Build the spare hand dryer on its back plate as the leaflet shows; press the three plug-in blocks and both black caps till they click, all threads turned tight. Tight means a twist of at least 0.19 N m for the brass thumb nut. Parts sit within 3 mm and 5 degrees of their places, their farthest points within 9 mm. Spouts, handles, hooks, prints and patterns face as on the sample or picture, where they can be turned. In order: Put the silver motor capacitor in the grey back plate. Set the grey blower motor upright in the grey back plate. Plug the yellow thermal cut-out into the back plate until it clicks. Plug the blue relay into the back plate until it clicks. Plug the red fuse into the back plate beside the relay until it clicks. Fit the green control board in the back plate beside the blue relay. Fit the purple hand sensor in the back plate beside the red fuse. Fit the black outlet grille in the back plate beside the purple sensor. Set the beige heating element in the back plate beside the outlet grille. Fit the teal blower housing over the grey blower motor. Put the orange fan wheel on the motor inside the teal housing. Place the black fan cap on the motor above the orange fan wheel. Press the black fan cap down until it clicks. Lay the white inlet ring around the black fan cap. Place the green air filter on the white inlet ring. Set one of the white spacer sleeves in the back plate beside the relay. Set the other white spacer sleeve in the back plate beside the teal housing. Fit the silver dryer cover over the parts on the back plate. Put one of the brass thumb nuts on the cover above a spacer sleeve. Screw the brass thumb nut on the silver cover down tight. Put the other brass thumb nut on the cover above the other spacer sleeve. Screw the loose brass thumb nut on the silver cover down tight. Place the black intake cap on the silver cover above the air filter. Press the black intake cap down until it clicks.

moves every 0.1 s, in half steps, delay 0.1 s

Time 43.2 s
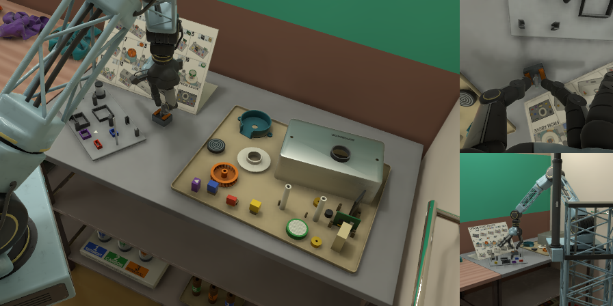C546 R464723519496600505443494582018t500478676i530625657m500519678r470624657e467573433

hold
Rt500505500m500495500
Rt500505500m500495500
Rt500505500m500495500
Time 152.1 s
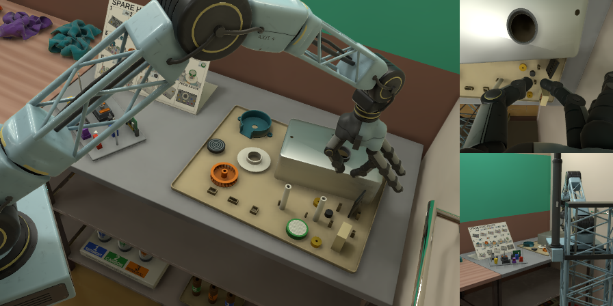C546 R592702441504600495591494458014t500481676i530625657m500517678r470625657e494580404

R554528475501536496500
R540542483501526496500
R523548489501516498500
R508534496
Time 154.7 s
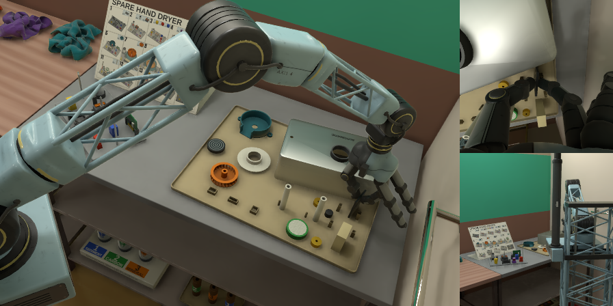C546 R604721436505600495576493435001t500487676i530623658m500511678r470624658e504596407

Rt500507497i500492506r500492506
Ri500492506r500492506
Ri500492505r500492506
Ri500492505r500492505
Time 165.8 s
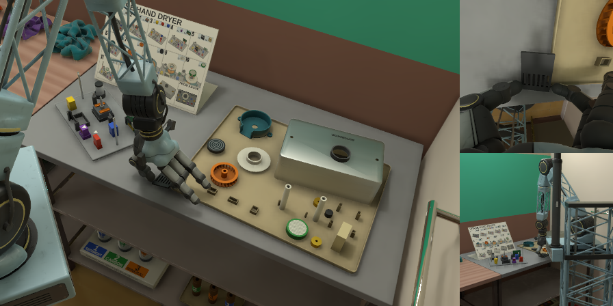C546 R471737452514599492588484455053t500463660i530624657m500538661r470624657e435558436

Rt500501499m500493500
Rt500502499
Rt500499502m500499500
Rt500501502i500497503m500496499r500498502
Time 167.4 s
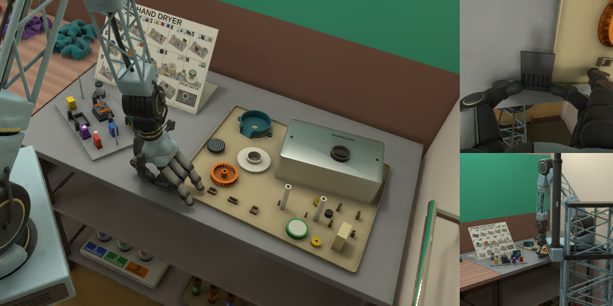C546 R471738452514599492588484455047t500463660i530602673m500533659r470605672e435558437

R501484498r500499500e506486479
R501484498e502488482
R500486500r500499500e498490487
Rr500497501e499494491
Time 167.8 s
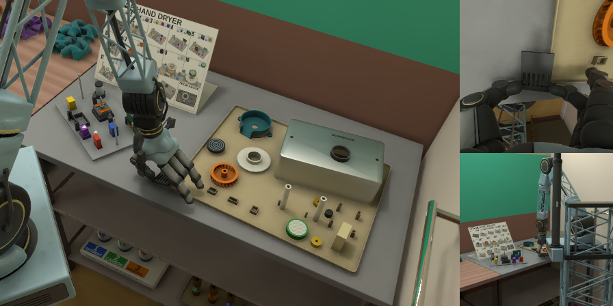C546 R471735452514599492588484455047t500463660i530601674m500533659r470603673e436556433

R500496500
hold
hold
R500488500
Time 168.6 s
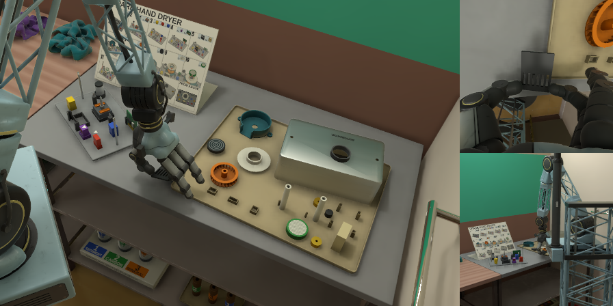C546 R471729452514599492589484458047t500463660i530601674m500533659r470600674e434552427

R518468502486466497500
R520482503484464496500
R520488503484464496500
R518490502484464496500
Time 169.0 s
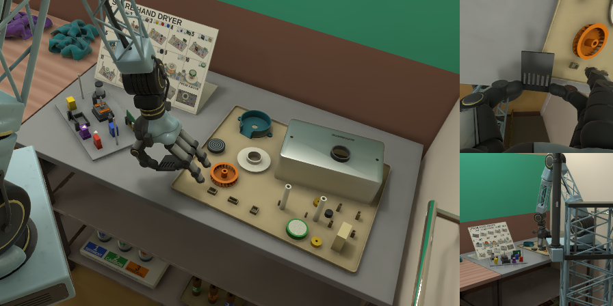C546 R475721452519597487596478481047t500463659i530601674m500533659r470600674e431549423

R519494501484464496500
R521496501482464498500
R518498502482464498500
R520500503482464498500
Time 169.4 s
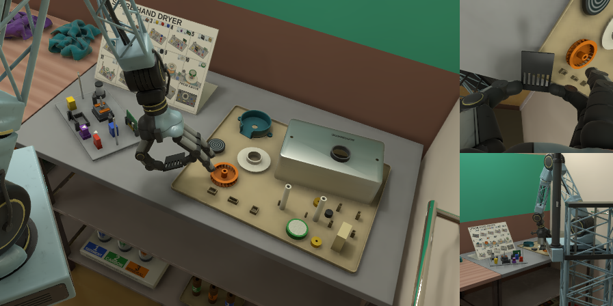C546 R479720453526595482597476509047t500463659i530601674m500533659r470600674e431550425

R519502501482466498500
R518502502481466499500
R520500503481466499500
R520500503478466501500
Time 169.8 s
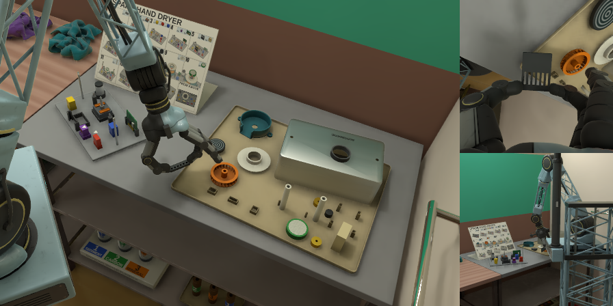C546 R483720453532592477591478536046t500463659i530601674m500532659r470600674e431552429

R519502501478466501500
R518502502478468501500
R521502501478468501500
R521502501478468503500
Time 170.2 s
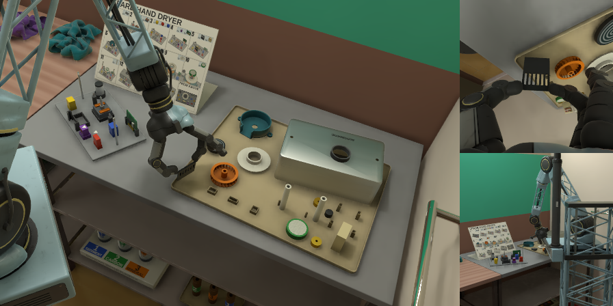C546 R487720453537588471579486560046t500463659i530601674m500532659r470600674e433554432

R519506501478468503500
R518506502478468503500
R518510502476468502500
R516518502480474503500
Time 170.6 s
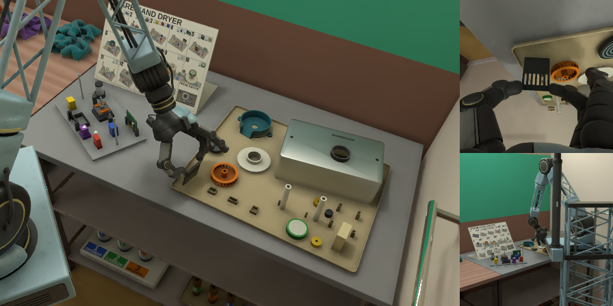C546 R491721454543584467563498577046t500463659i530601674m500532659r470600674e434558436

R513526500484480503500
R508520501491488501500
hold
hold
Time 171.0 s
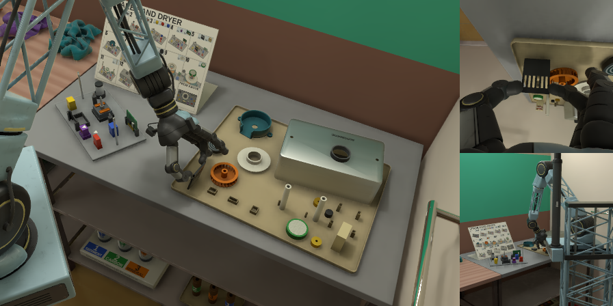C546 R494725454546581464551509586046t500463659i530601674m500532659r470600674e436562441

hold
R490498503
R483498506503498499500
R479498510505498498500
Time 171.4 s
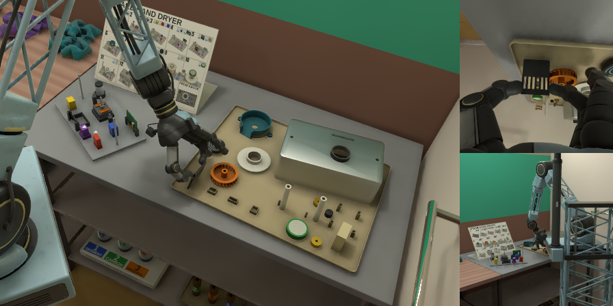C546 R494725454547581464551509586046t500463659i530601674m500532660r470600674e436562441

R479498510505498498500e491494497
R479498510505498498500e491494497
R479500510506498500500e488494498
R481498510507498505500e493490491
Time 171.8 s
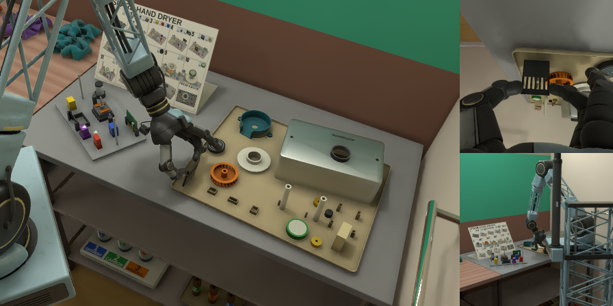C546 R490725456549581468549505587046t500463659i530601674m500532660r470600674e433561441

R484498509509498510500e506484479
R490496503512500519500
R494498500516500527500
R497498501517500534500e554474435
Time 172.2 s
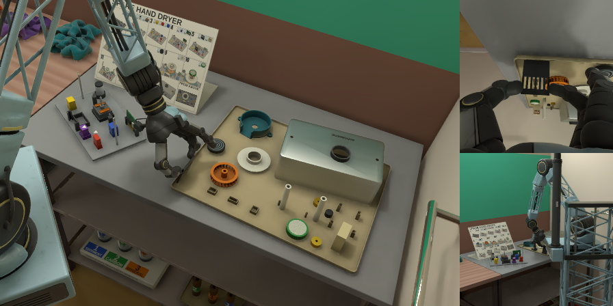C546 R486724458543586473548503588046t500463659i530601674m500532660r470600674e434558437

R497498501519500535500e554478435
R497496501518502532500e550484439
R497496501515502529500e548488445
R494496504514500526500
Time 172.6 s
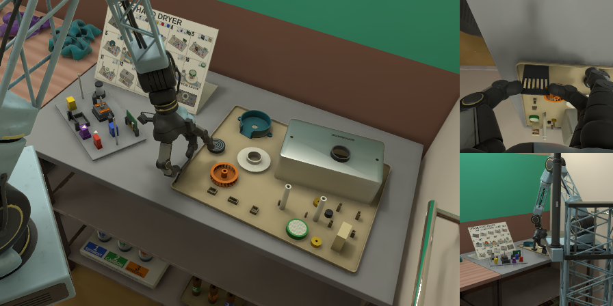C546 R485724459523596484548503588046t500463659i530601674m500532660r470600674e444554425

R492496505514500524500
R490498505514500524500
R490496505513500524500
R494490504508500518500
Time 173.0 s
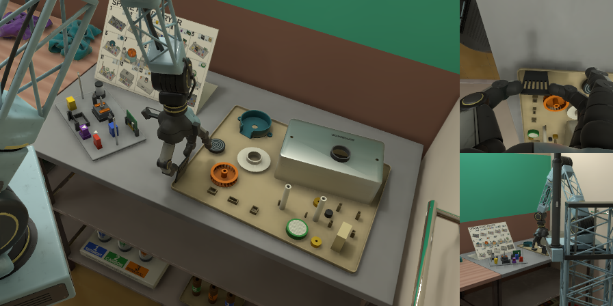C546 R482724460507600493547503588046t500463659i530601674m500532660r470600674e454553415

R497482503505502510500t500503498m500496499
R497476501
R498476499t500501500i500524483m500499502r500525483
R501484498t500503501m500497502
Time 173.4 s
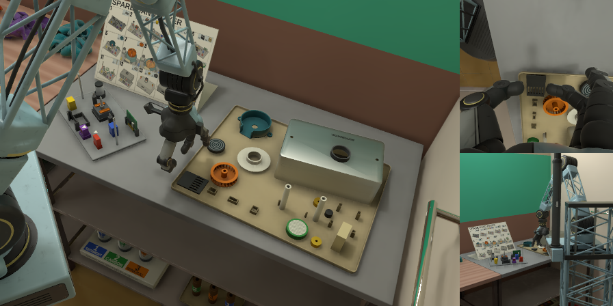C546 R481721461499600497547504588038t500466657i530601674m500527658r470600674e459552408

Rt500506501
Rm500495500
Rt500505500m500495500
Rt500504500m500495500
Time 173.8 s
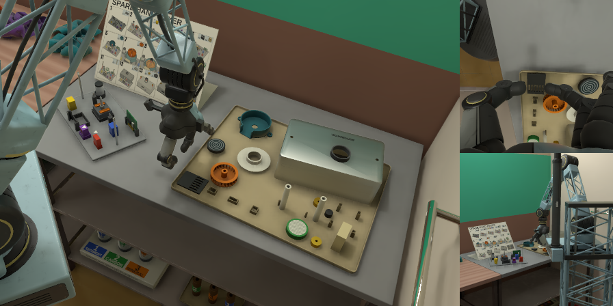C546 R481719461498600497547504588031t500470658i530624657m500524660r470624657e458551406

Rt500504500m500495500
Rm500495500
Rt500504499m500495500
Rt500504499m500495500
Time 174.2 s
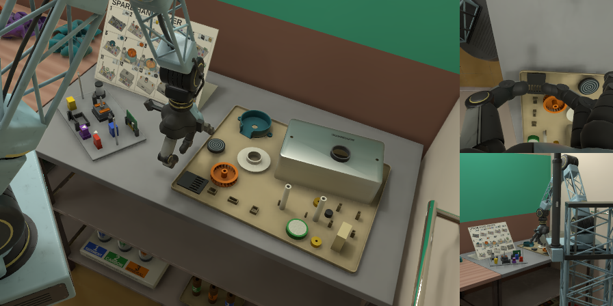C546 R481719461498600497547504588021t500474658i530624657m500519660r470624657e458551406

Rt500505499m500495500
Rt500504500m500495500
Rt500504500m500495500
Rt500504500m500495500
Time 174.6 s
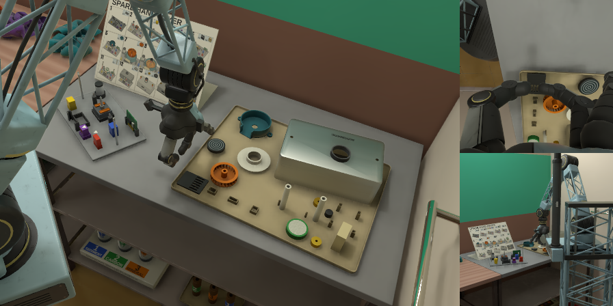C546 R481719461498600497547504588011t500479658i530624657m500513660r470624657e458551406

Rt500505500m500495500
Rt500505500
R500498500500496500500t500501500m500507500
R503494499500484500500t500496500m500511500
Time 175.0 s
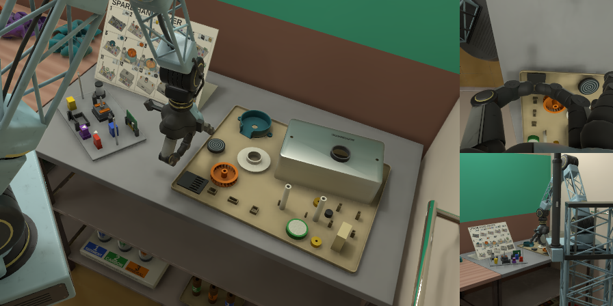C546 R481719461498600497547504588001t500483658i530624657m500507660r470624657e458551406

R505492498502472501500t500492500m500514500
R506494496502464501500t500489500m500513500
R506498496500462500500t500488501m500512500
R503500497500460500500t500487501m500512500
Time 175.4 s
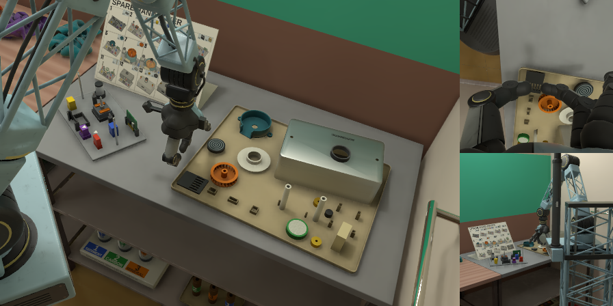C546 R482717460498600497532503595020t500478658i530624657m500520660r470625657e460551404

R505500498501460503500t500488502m500512502
R506502496501462503500t500488507m500512508
R506502496500462500500t500489510m500511511
R503502497500462500500m500508509
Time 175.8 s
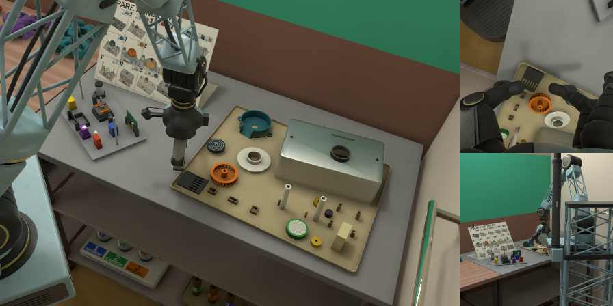C546 R483717460498600497504503600048t500464661i530624657m500535663r470625657e463552401

R505500498502460501500
R508502496502460501500t500496504
R506502496502462501500t500499501
R503502497499462502500
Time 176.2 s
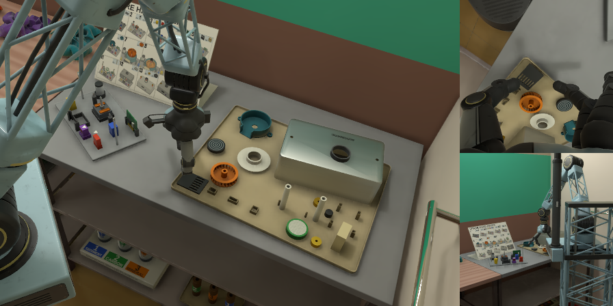C546 R484718459499600498475502597064t500456670i530624657m500543672r470625657e466553398

R506502496499462502500t500502498
R508504496500462500500
R506502496502460501500t500500499
R503502497502460501500
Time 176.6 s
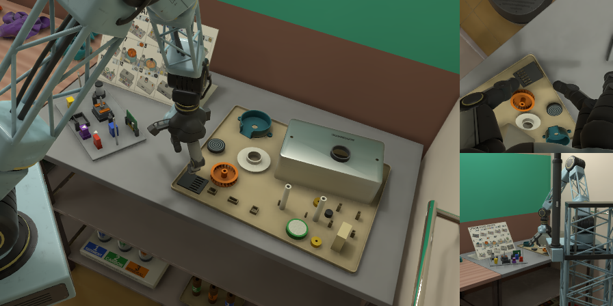C546 R486718459499600497450502587064t500456670i530624657m500543672r470625657e470555396

R506502496502462501500
R505504498500462500500
R505502498500462500500
R506504496500462500500
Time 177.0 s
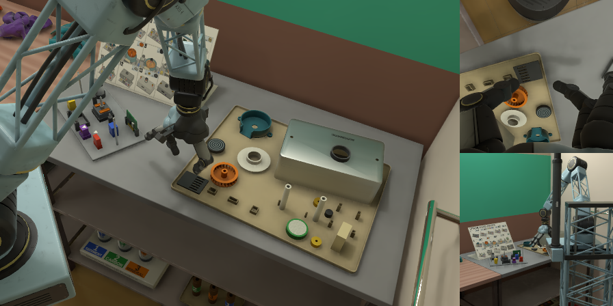C546 R486719458499600498428501569065t500455670i530624657m500543672r470625657e473556392

R506502496502462501500
R506502496502460501500e525514479
R506502496500460500500
R506504496500462500500
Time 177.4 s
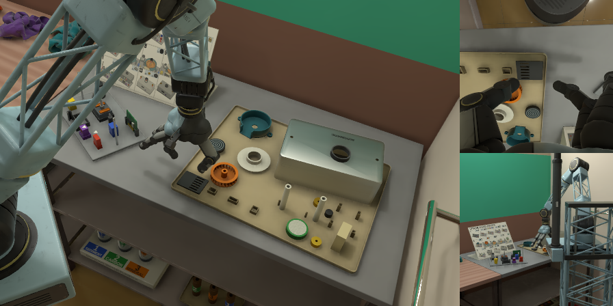C546 R488719457499600498411500546065t500455670i530624657m500543672r470625657e477558389

R505504498500462500500
R505504498500462500500
R505504498502460501500
R505504498502462501500
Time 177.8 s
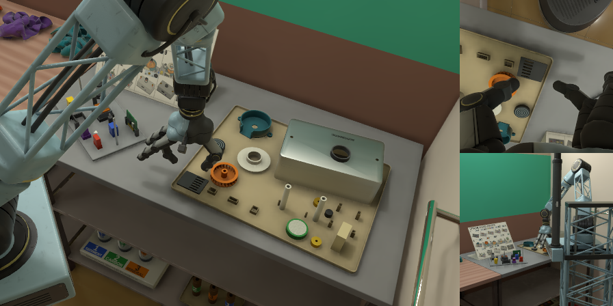C546 R489720457499600498402500520065t500455670i530624657m500543672r470625657e481560386

R506502496500462500500
R506502496500462500500
R505504498500460500500
R506504496500460500500
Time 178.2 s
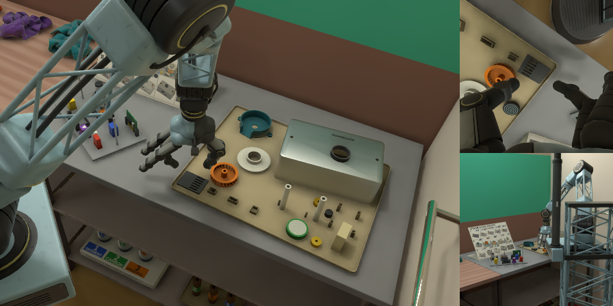C546 R490721456500600499400499492065t500455670i530624657m500543672r470625657e485563383

R506504496500462500500
R505504498502462501500
R505504498502462501500e523520479
R506504496500462500500
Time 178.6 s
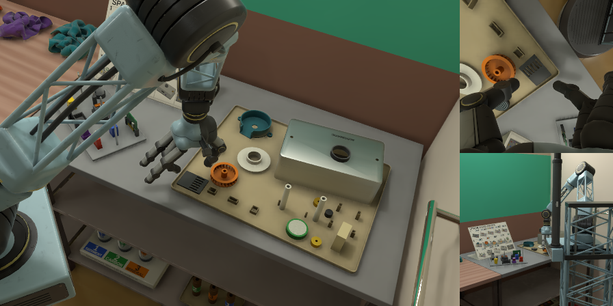C546 R491722456500600499407499464065t500455670i530624657m500543672r470625657e489566379

R505502498500460500500
R505504498500460500500
R505504498500462500500
R506506496500462500500
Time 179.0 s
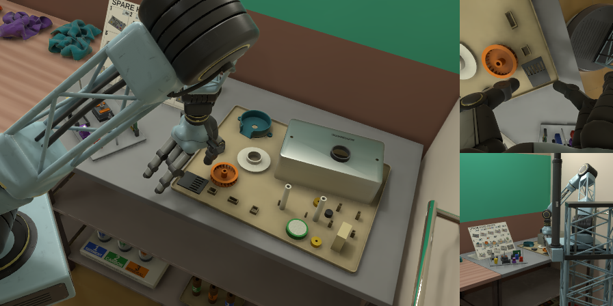C546 R492722455500600499420499439065t500455670i530624657m500543672r470625657e493569375

R506504496500462500500
R506504496502462501500
R505506498502462501500
R503516497500470500500
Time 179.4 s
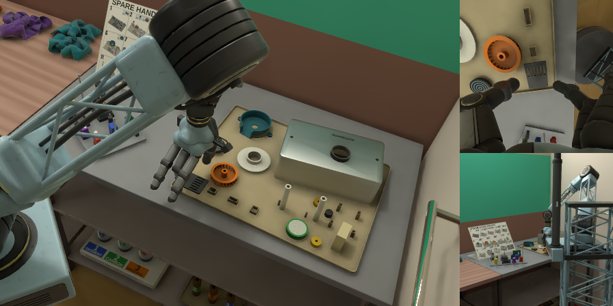C546 R493723454500600499440499420065t500455670i530624657m500543672r470625657e496573372

R503520499500478500500
R502514501
hold
R500500500
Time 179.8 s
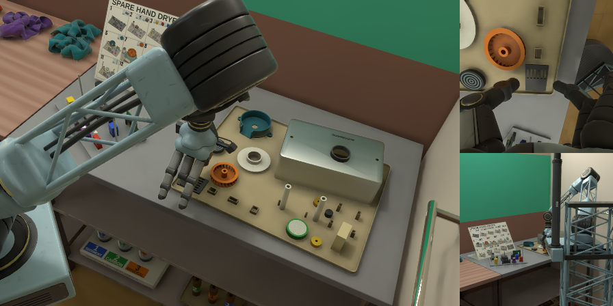C546 R494727454499600500454499411065t500455670i530624657m500543672r470625657e499576371

hold
hold
R501502498
R501516498
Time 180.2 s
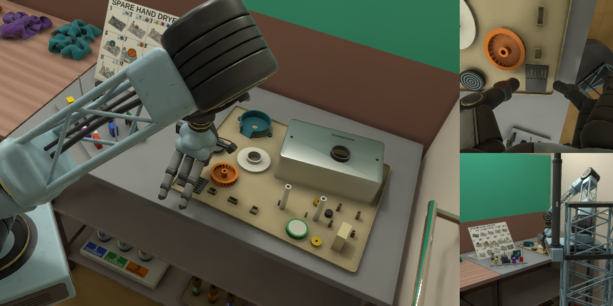C546 R494727454499600500454499411065t500455670i530624657m500543672r470625657e499576372

R502532501501498498500e515522512
R502540501
R500534500
R500524500
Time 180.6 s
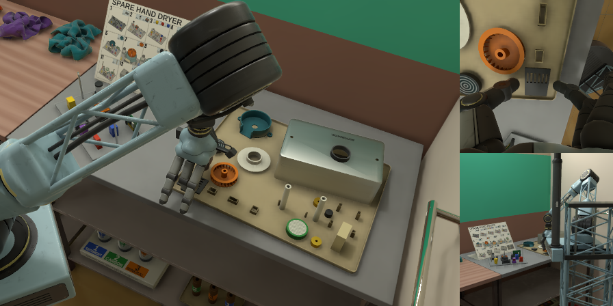C546 R494732454500600500455500411065t500455670i530624657m500543672r470625657e502580373

R501514503
R501508503m500501501
R503504503m500502501
R502502505m500503501
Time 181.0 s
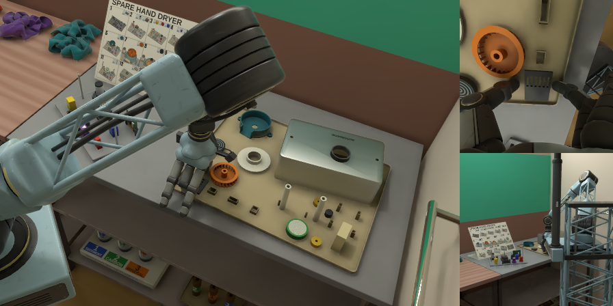C546 R494735454500600500455500411062t500455670i530624657m500540671r470625657e503582375

R504500506m500503501
Rm500503501
Rm500501501
hold
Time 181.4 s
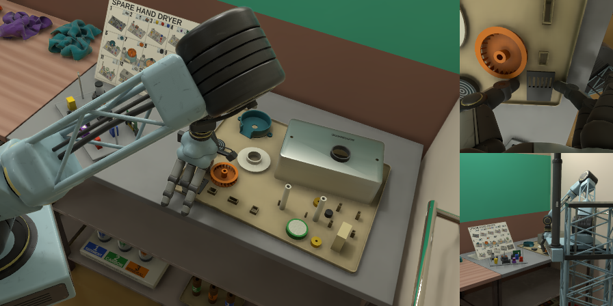C546 R495735455500600500455500411065t500455670i530624657m500543672r470625657e503582376

Rm500499500
R500502500t500502497m500498497
R500506500t500506492m500495493
R500510500m500495492
R500512500m500496492
R500512500t500501497m500496494
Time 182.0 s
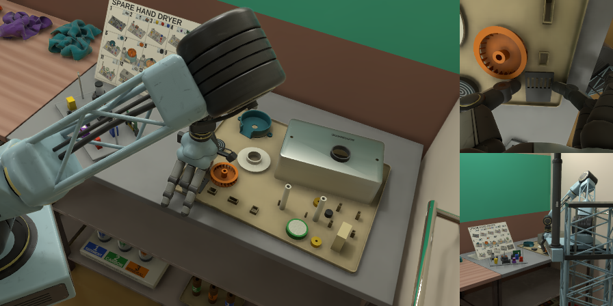C546 R495736455500600500455500411055t500460664i530624657m500538667r470625657e504583376

R500510500t500501498m500495496
R498508499t500501498m500501501
R499508497t500503498
R498506499t500504498
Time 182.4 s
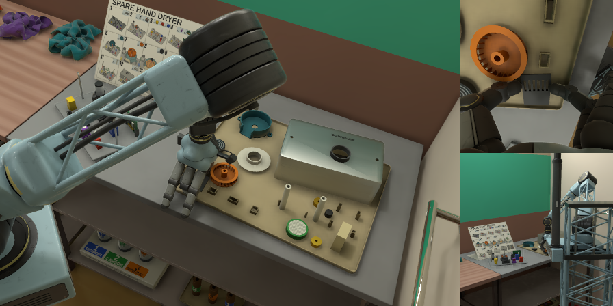C546 R495738456500600500455500411049t500461659i530624657m500534661r470625657e504584377

Rt500504500
Rt500500502i500499501m500498499r500499501
Rt500502502i500496504m500495499r500494505
Ri500493506m500495498r500493506
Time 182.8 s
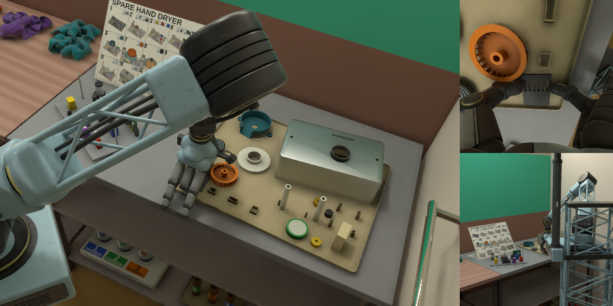C546 R495738456500600500455500411048t500463658i530624657m500535661r470625657e504584378

Ri500492506m500495499r500492506
Ri500492506r500492506
Rt500502500i500492506r500492506
Ri500492505r500492505
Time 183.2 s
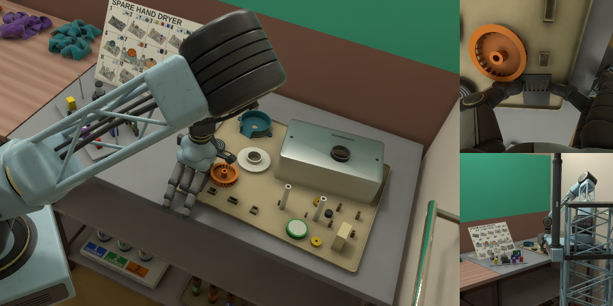C546 R495738456500600500455500411048t500463659i530616664m500534661r470616664e504584378

Ri500492505m500496499r500492505
R500506500i500492505r500492505
Ri500492505r500492505
Rr500492505
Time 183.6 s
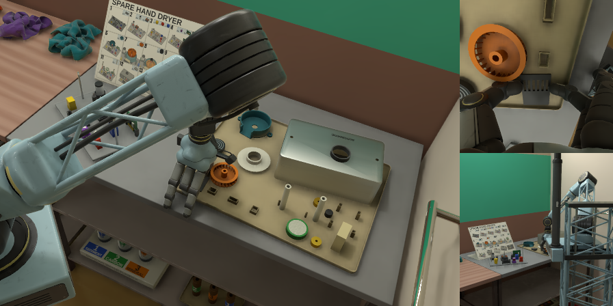C546 R495738455500600500455500411048t500463659i530611667m500534661r470611667e504584378

R500504500i500492505r500492505
R500500500i500492505r500492505
R502492501i500492505r500492505
R501488503t500504499i500492505m500495499r500492505
R501484503t500504497i500493504m500496498r500493504
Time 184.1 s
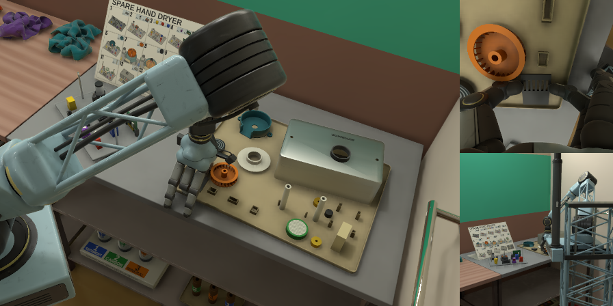C546 R495738455500600499455499411046t500463659i530607670m500533661r470607670e504584377

R500484500
R501484498
R501490498m500495498
R500496500
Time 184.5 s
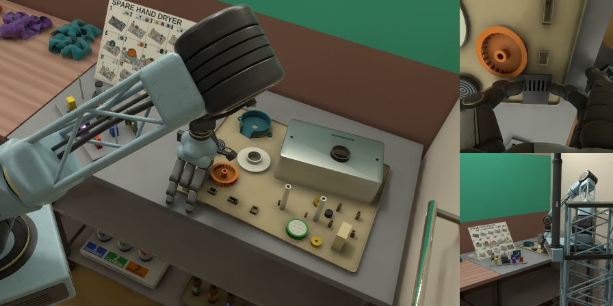C546 R495735455500600500455500411046t500464658i530600674m500534661r470601674e503582376

hold
hold
R496488499
R491474501497500497500
R483460506492500486500
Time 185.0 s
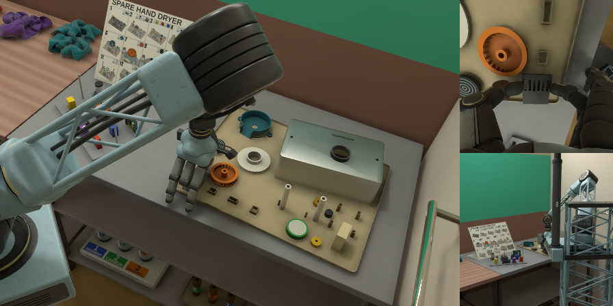C546 R495733455500600500455500411047t500464658i530600674m500534661r470601674e502581376

R476452514487498476500e442442560
R473446520484498469500e429436576
R472444519485498467500e426442579
R471446521483498464500e428452580
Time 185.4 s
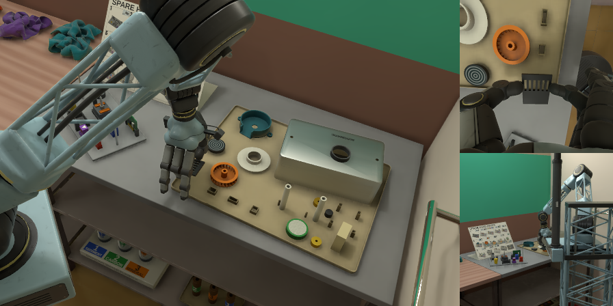C546 R491723458517598492456500410047t500464658i530600674m500534661r470600674e492570385

R469448521483496464500e431464579
R468450522483496466500
R464454523485494467500
R459458525485492465500
